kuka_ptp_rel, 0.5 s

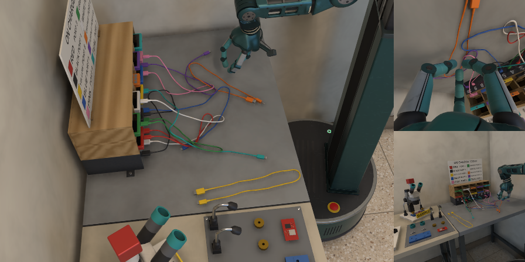R joints -13 -13 103 -14 -101 -25, 343 42 79, 41 15 -90, 68 61 41, 12, tips 0 -14 153, 13 7 152, -12 7 153. Torso joints 814. Base. Camera 245 1081 1058, 13 -61 -78, -99 -14 -6

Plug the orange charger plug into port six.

PTP_REL {A1 -11.82, A2 4.42, A3 -3.88, A4 -10.15, A5 -4.26, A6 -25.77}
GRIP(12.4)
